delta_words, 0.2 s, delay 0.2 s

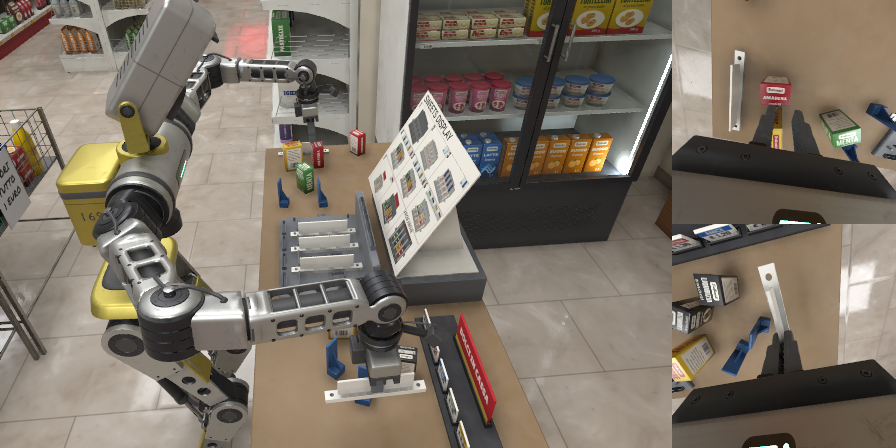R 63 722 496, 0 100 0, 12 0 -99, 3. L -83 726 1411, 6 100 0, 11 -1 -99, 24. Base. Camera 844, -1 61 79, 100 1 0

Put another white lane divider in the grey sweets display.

R left 45 up 21 away 82 tipaway 0 close 3 L left 36 down 21 away 82 tipleft 3 B500500500
